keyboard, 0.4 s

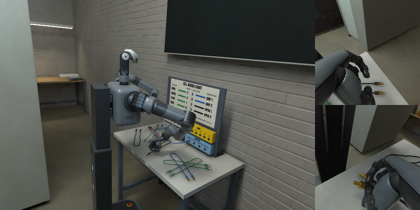R 22 764 1355, -12 95 -28, -87 4 49, 0, tips 17 38 107, 25 60 108, 6 44 70, -13 41 62. L -102 582 1810, 1 87 50, 89 -24 39, 8, tips 17 -29 107, 25 -63 108, 6 -44 75, -13 -41 67. Base. Camera 807, 2 27 96, 100 -6 0

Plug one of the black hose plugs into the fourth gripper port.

R> d25 r74 w1 k1 q11 thumb 0 3 -1 index -1 -3 -2 middle 0 0 -1 ring 0 0 -1
